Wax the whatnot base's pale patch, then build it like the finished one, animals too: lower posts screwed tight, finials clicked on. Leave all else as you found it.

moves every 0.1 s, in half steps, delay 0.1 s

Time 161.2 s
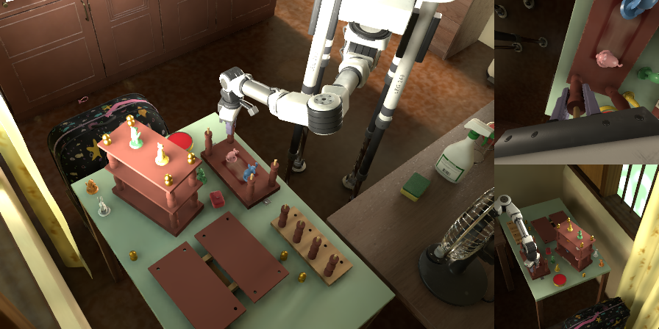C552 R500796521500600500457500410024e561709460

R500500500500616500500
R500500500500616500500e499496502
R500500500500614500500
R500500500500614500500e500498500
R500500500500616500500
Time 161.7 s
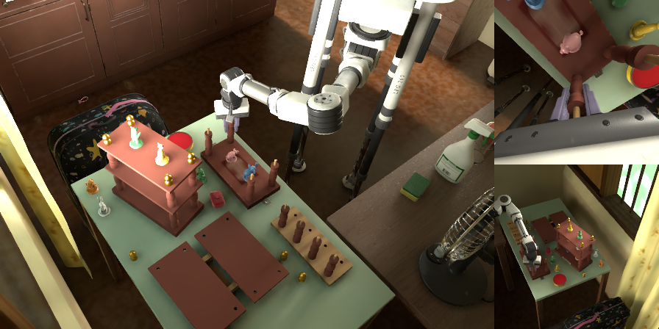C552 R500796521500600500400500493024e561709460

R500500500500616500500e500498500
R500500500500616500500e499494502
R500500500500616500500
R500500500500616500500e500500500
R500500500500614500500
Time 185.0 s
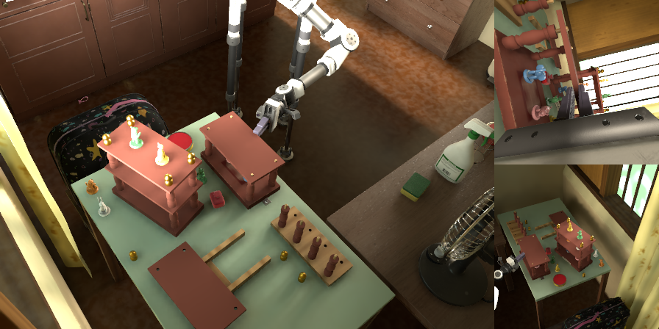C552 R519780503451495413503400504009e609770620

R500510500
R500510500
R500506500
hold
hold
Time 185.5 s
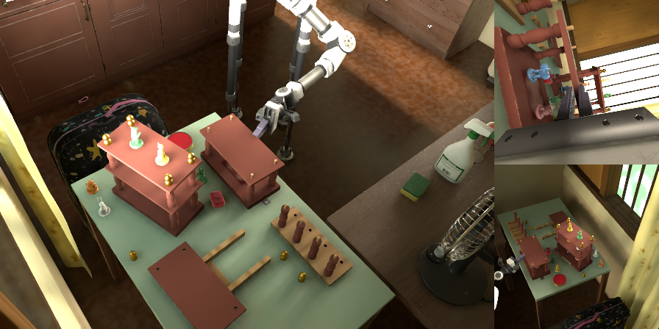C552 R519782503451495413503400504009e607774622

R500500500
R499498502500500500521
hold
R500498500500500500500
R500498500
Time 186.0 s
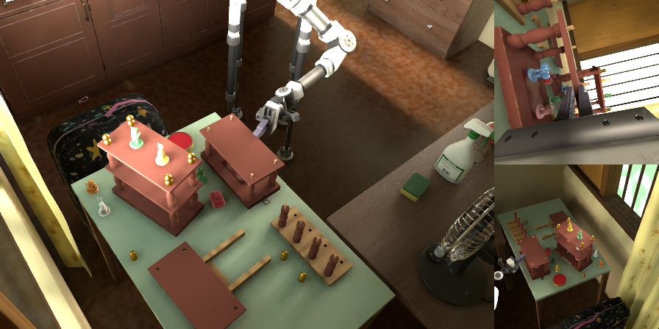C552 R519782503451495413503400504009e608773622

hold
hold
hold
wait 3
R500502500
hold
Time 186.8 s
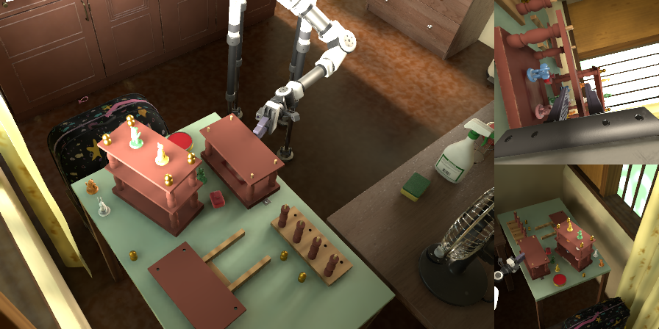C552 R519782503451495413503400504030e608773622

hold
hold
R506498511
R514494525
R517472532
R517446532
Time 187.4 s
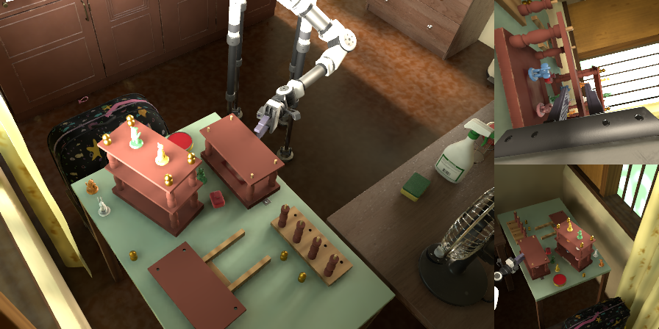C552 R520782505451495413503400504030e609773625

R511414521e550406481
R503396508e548386459
R497406501
R496434499
R498466499
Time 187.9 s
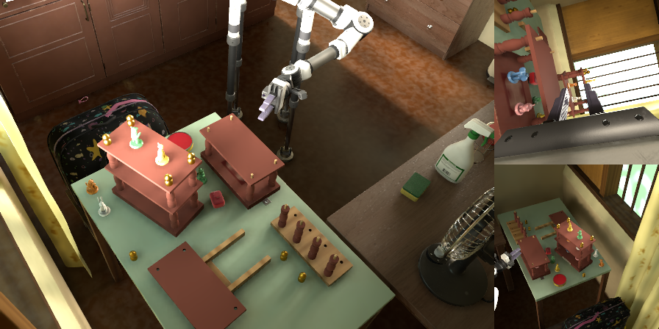C552 R523761510451495413503400504030e620750620

hold
R500498500
hold
hold
B499498500
B498495501
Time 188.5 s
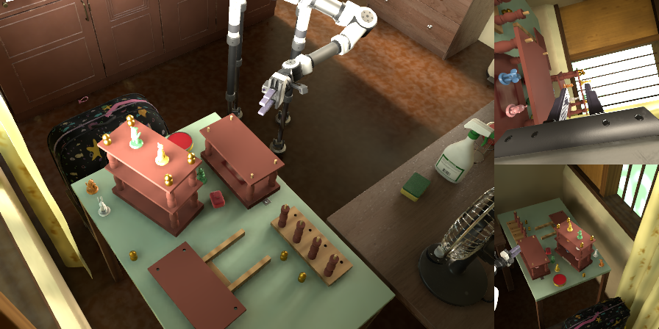C552 R523756510451495413503400504030e621746619

B496491502
B493488503
B491484503
B489480504
B488476505
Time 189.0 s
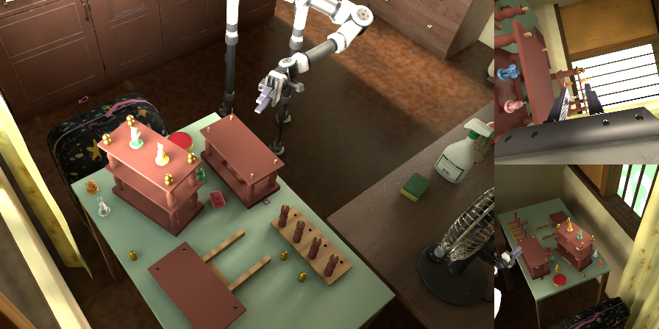C552 R519756513451495413503400504030e616746623

B487474506
B485471506
B483468506
B482465507
B481463508
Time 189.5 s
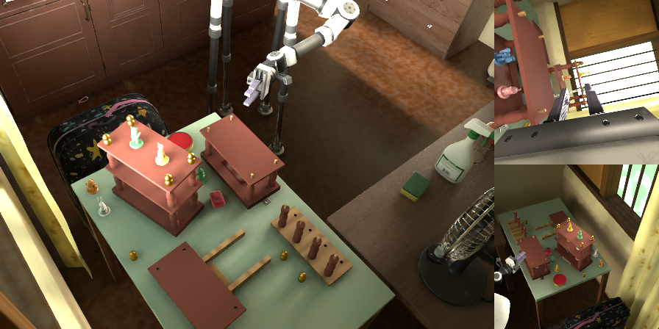C552 R510756521453495412503400504030e604746633

B480461508
B479459508
B478458508
B477456509
B477455509
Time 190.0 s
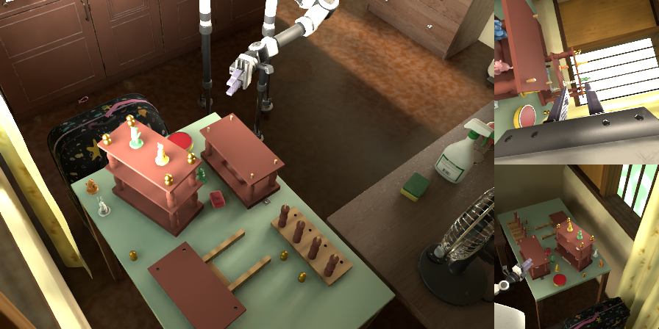C552 R495756533456495410503400504030e586746647

B477455509
B476455509
B476454510
B477454510
B477455509
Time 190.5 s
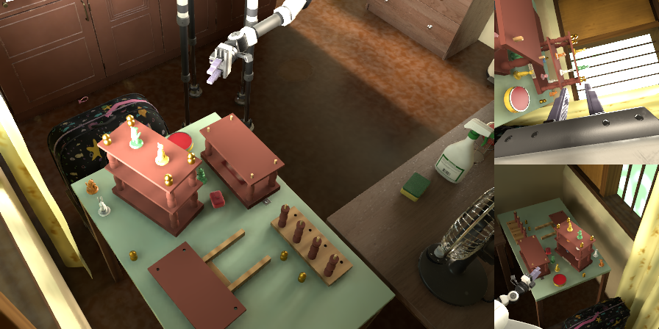C552 R476756547459495409503400504030e560746667

B477456509
B478457509
B479459508
B480461508
B480463508
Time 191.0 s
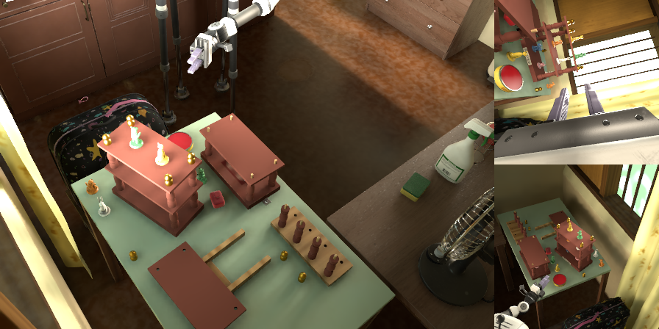C552 R460756558462495408503400504030e544746678

B481465507
B483467506
B485470506
B486473506
B488476505
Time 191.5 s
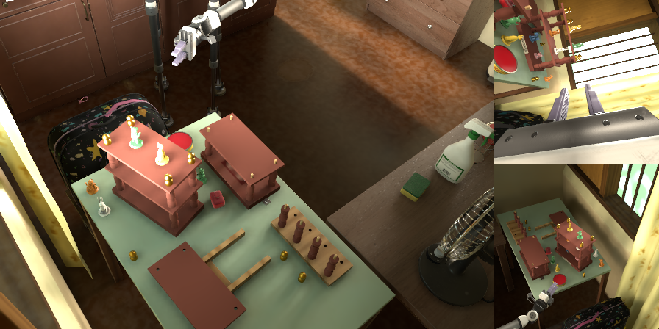C552 R446756567465495407503400504030e527746689

B489479504
B491483503
B493487503
B495490502
B497494501
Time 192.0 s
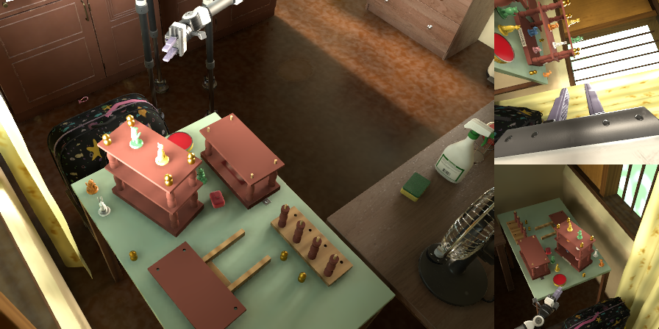C552 R438756572466495406502400504030e517746695

hold
B503497501
B507491503
B513484505
B519478506
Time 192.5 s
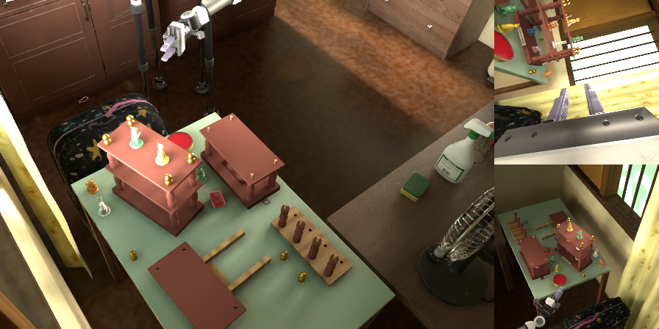C552 R437756571467495406503400504030e514746695

B524473508
B527469509
B530465510
B533462511
B536459512
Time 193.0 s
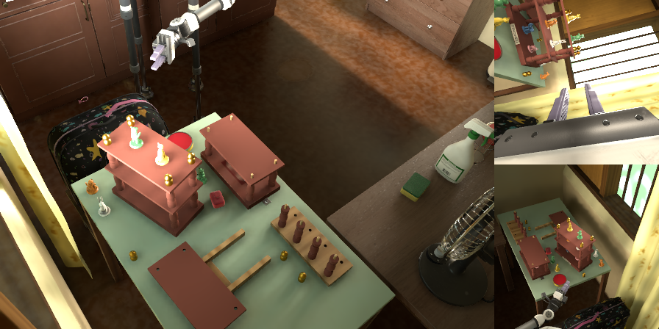C552 R429756558469495405502400504030e503746684

B537458513
B536459512
B535460512
B534462511
B531465511
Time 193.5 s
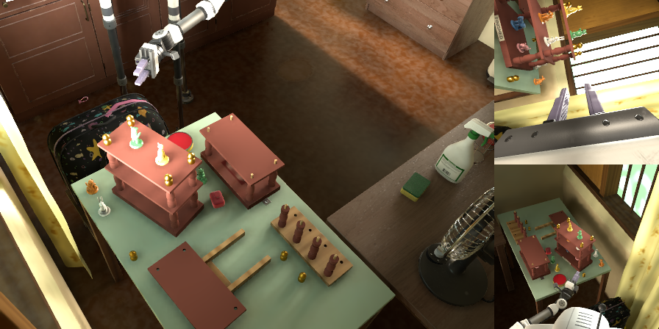C552 R418756537474495404502400504030e486746666

B528468509
B524473508
B519478506
B513484505
B508490503
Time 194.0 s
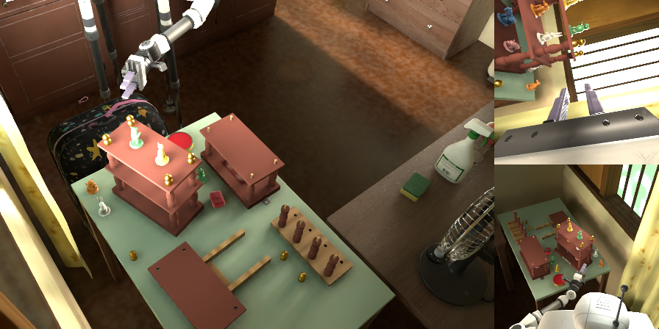C552 R410757521477495403502400504030e475746653

hold
hold
B501500500
B502498501
B503497501
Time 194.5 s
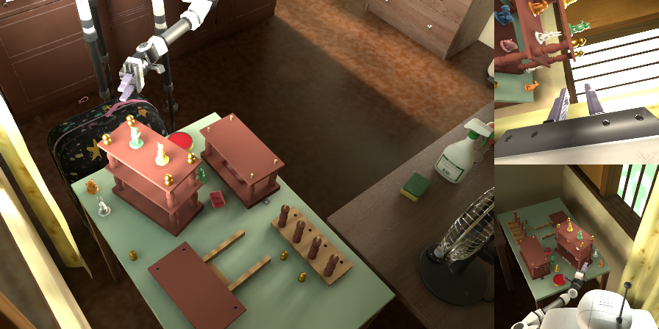C552 R410756519477495403502400505030e473746651

B503496501
B503496501
B504495501
B505495501
B505494502
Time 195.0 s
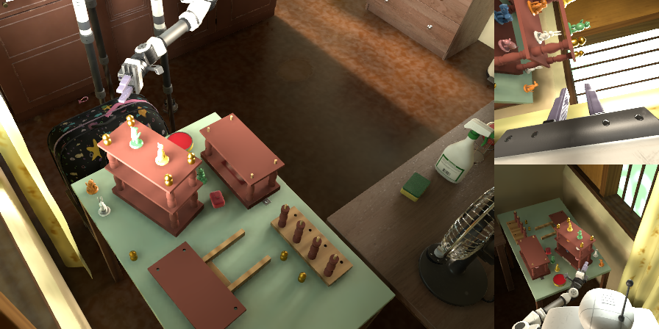C552 R409756517478495403502400505030e471746649

B505494502
B506493502
B506493502
B506493502
B506493502
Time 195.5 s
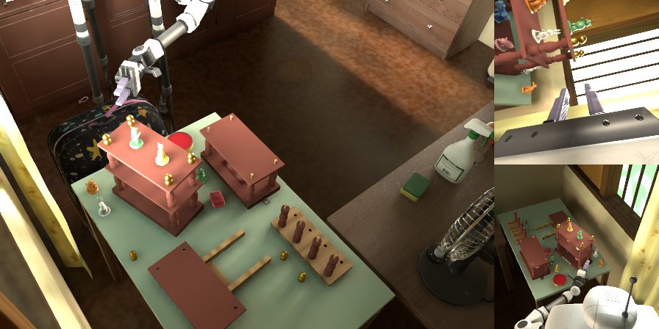C552 R407756514478495402502400505030e469746646

B507492503
B507491503
B507491502
B507492502
B508492502
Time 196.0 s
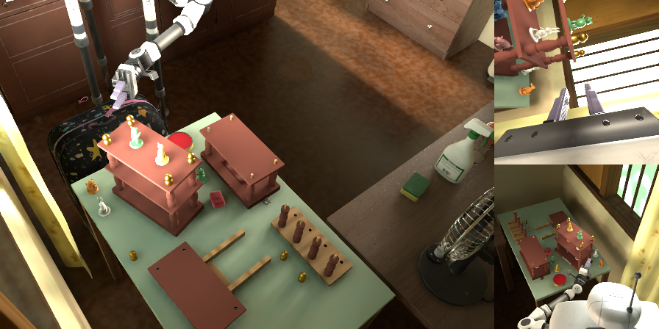C552 R405756510479495402502400505030e466746643

B508492503
B507492503
B506492502
B506492502
B506493502
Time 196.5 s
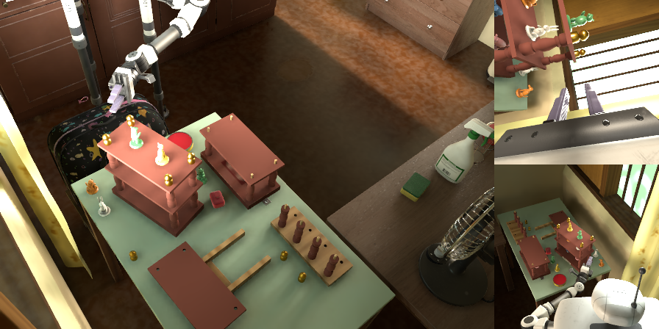C552 R403756505480495402502400505030e462746638

B506493502
B506494502
B506494502
B505495502
B504495501
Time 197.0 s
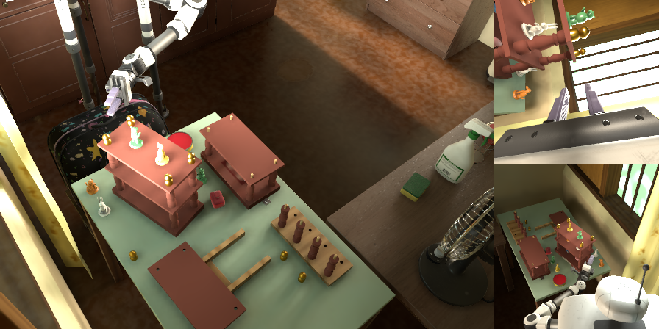C552 R402756501481495402502400505030e460746635

B503496501
B503496501
B503497501
B502498501
B501498500
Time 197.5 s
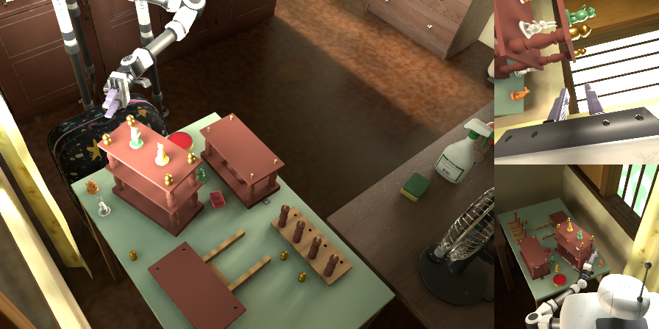C552 R401756500481495402502400505030e459746634

hold
hold
hold
hold
hold
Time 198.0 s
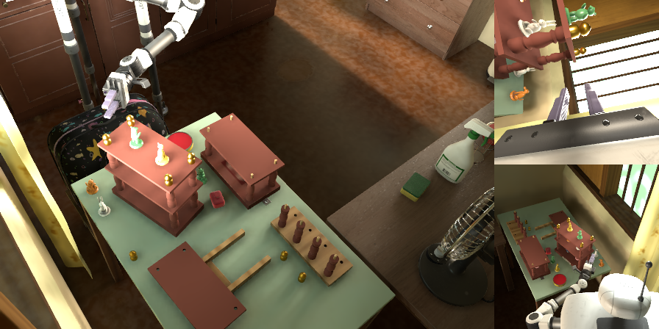C552 R401756499481495402502400505030e459746634

hold
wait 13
Re493518506
Re483550517
Re474568522
Re471568521
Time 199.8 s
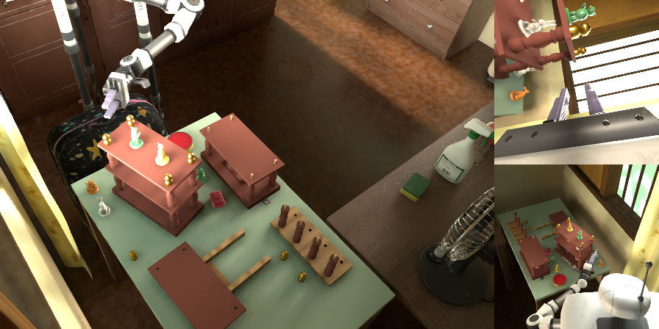C552 R401756499481495402502400505030e456754636

Re469562518
Re469558514
Re470552512
Re470548510
R500502500e471544508
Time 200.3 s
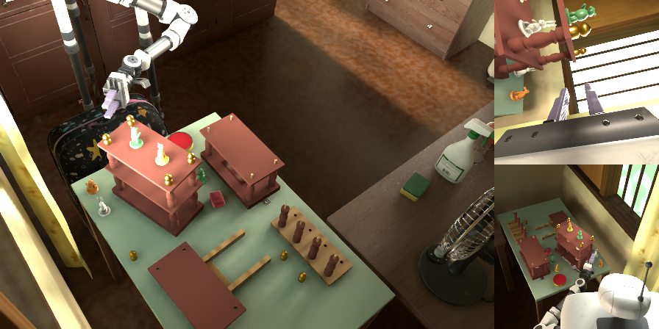C552 R401756499481495402502400505030e449767639

Re472542506
Re470542506
R499500502e468540505
Re466540504
R500488500501502498500e479524498
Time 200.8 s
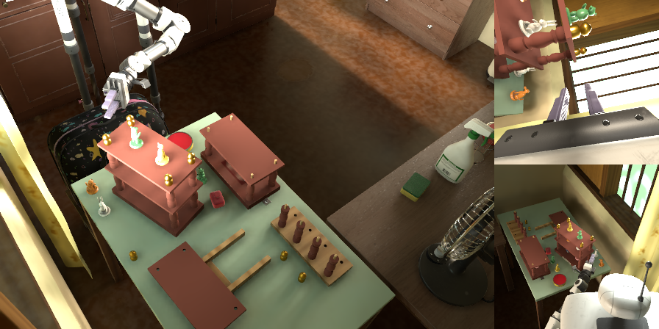C552 R401756499482495402502400505030e441778641

R498464499504502495500
R498432499509502488500
R500402500511504483500e579400462
R496384499512506479500e585368453
R486380492516506476500e580338443
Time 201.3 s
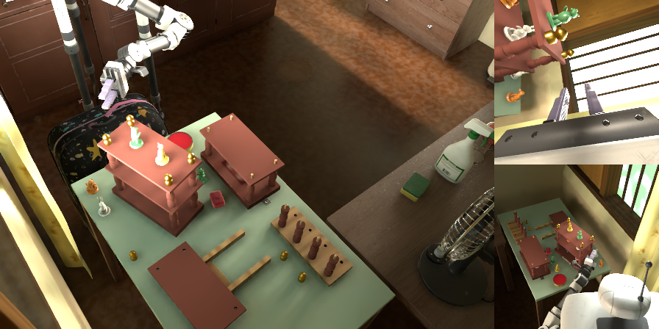C552 R401740499479503402492400498030e453762633

R466394476518508470500
R438432448521510463500
R418478430523510457500
R414520424525510452500
R428558438527512448500
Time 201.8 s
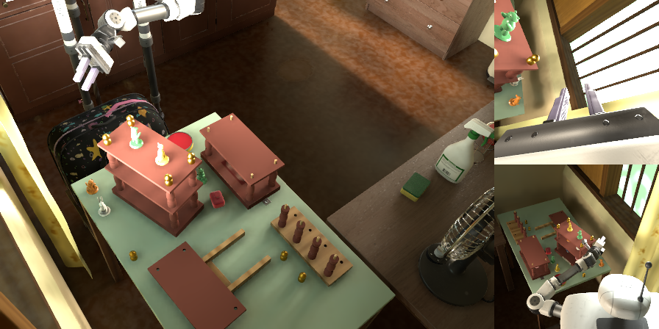C552 R389722489476526406464408483030e461724612

R458596464524512449500
R486624486523510451500
R501634496520510454500
R506634502519510456527e477490455
R507636505519510456500e476494452
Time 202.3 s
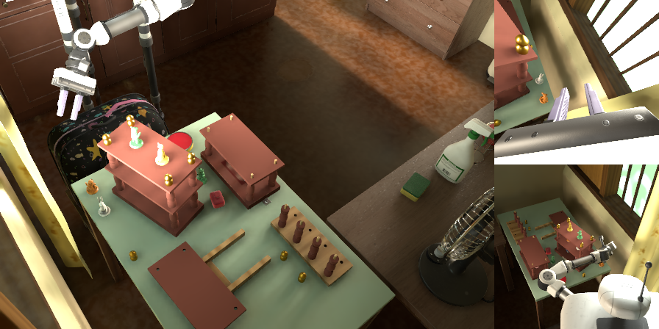C552 R379748480486554417426439472030e453707591

R507634505518510453500
R507632505517510455500
R507630503515508455500
R507630503515508455500
R506616496513508460500
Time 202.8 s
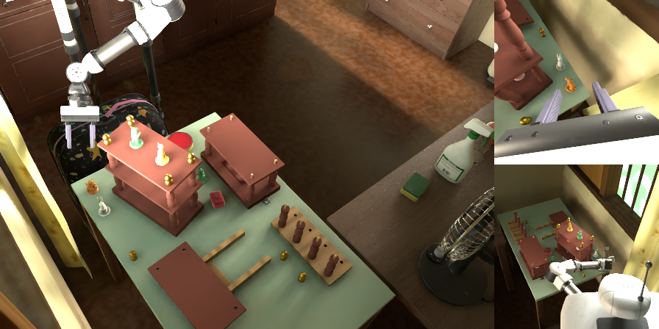C552 R381783481505569427406479474057e445710575

R508584484508506475500
R508550479
R504520489501500498500
R499504497
hold
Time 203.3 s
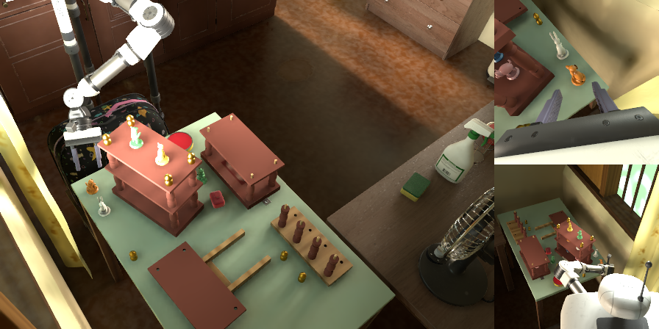C552 R383803478516571431403500477057e438718565

hold
hold
R502508490
R503518480
R505528470
R507534464
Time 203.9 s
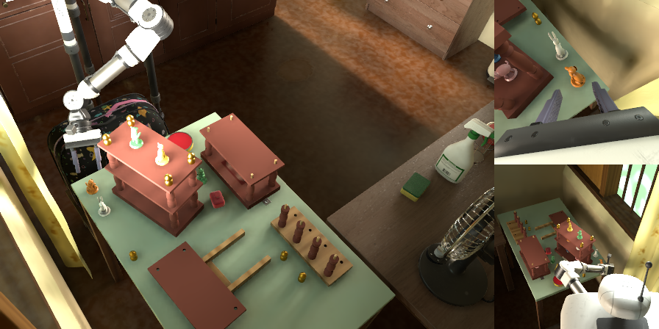C552 R383805476516571431403500477057e437719565

R507538464
R509538465
R506530472
R505520481
R504510491
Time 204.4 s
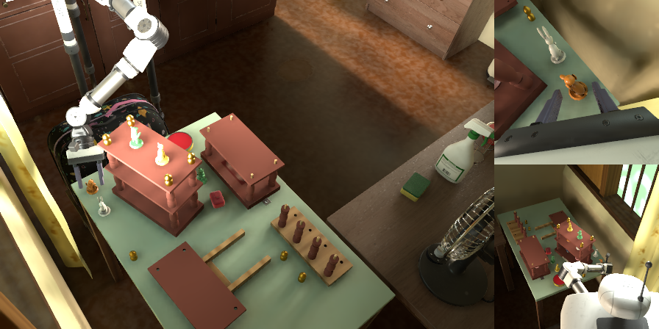C552 R385814467516571431403500477057e433726561

hold
hold
R498498499500500500460
R500500500500500500460
R500500500500500500460
hold
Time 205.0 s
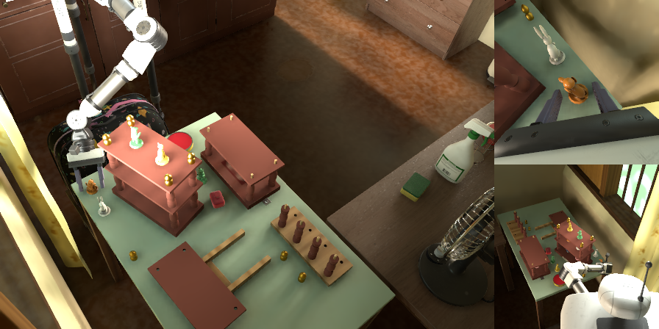C552 R385815466516571431403500477057e432727560

hold
R500500500500500500460
R500500500500500500490
R500500500500500500490
R500500500500500500490
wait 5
R500486500e499482497
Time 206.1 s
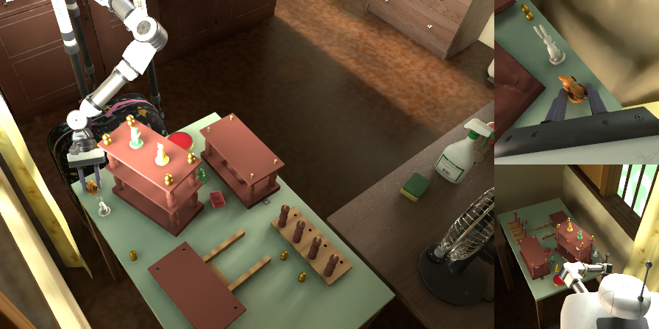C552 R385815466516571431403500477036e432727560

R501468503500498500500
R510442519498488499500
R524424537494478498500
R538414558496468499500
R549414573498460499500
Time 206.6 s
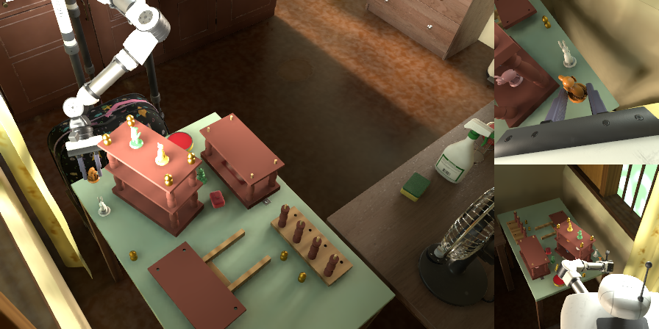C552 R390800473526569433407500463036e436717564

R557418580503458499500
R561420581504458500500
R566424579506462502500
R571426577506466502500e531440559
R579430573506468502500
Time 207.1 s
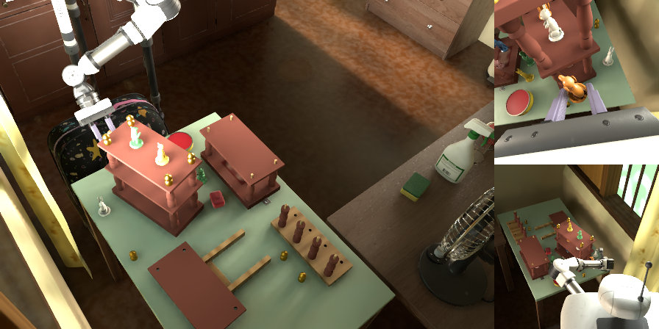C552 R404780492545571446423500436036e443705574

R586436565506470502500
R598444551505472504500
R608450536503474503500e534488578
R615460512501476503500e534514567
R618472494500478500500e523516545
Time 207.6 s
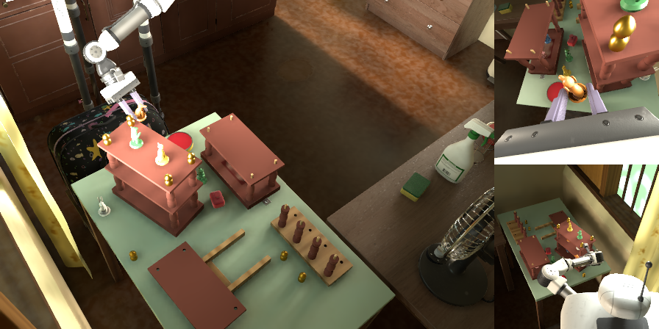C552 R429765506555574461442501419036e452695594

R621482480498480499500e510504525
R619486469499482497500
R617492464499484497500
R617500459499486497500
R615508457499486497500
